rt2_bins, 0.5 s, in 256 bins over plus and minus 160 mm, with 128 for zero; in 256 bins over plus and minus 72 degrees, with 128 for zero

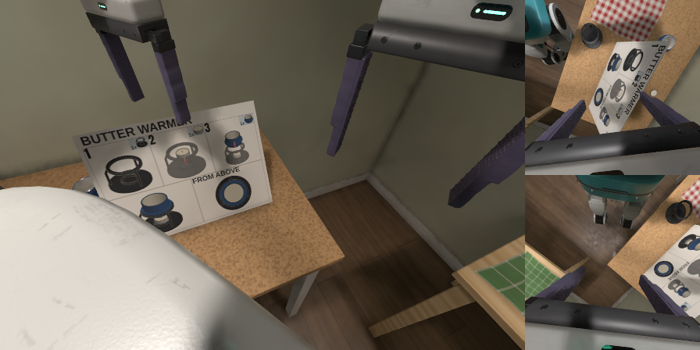R 372 27 1154, 0 0 -100, 0 100 0, 128. L 331 426 1124, 0 0 -100, 0 100 0, 128. Base. Camera 135 46 1336, 56 39 -73, 58 -82 0

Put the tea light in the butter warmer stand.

0 128 129 128 128 128 128 0 127 129 128 128 128 128 0 134 128 120
